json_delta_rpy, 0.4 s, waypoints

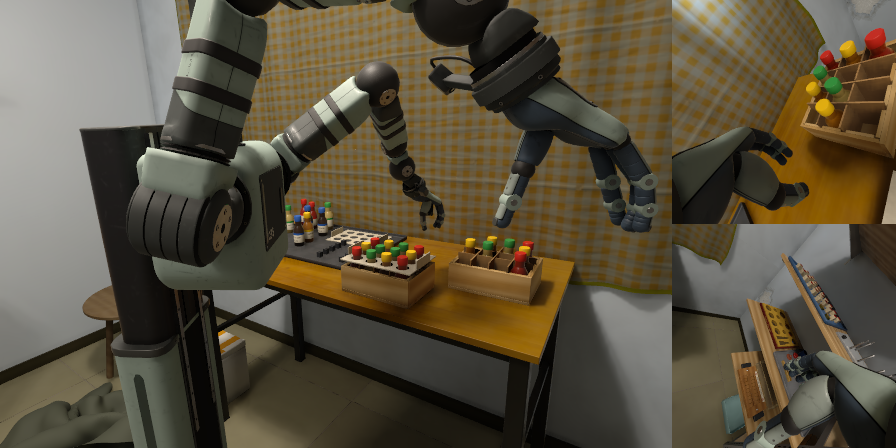R 470 -307 379, 0 0 -100, 100 0 0, 81, tips 13 -10 103, 18 89 104, 3 90 105, -11 90 102. L 463 462 153, 0 0 -100, -81 -59 0, 34, tips 13 -16 105, 20 -63 105, 5 -63 105, -8 -34 55. Base. Camera 310 -656 472, -11 96 -27, 99 10 -4

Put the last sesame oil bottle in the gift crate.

{"right": {"position": {"x": -0.2, "y": 0.5, "z": 0.4}, "rotation": {"roll": 0.0, "pitch": -0.1, "yaw": 0.0}}, "left": {"position": {"x": -119.9, "y": 91.4, "z": 2.4}, "rotation": {"roll": 0.3, "pitch": -0.3, "yaw": 13.1}, "grip": 0.43, "thumb": {"thumb_x": -0.1, "thumb_y": -0.1, "thumb_z": 0.0}, "index": {"index_x": 0.0, "index_y": -0.1, "index_z": 0.0}, "middle": {"middle_x": 0.0, "middle_y": -0.4, "middle_z": 0.0}, "ring": {"ring_x": 0.0, "ring_y": 0.0, "ring_z": 0.1}}, "base": {"forward": -0.1, "left": 0.0, "turn_left": 0.0}}
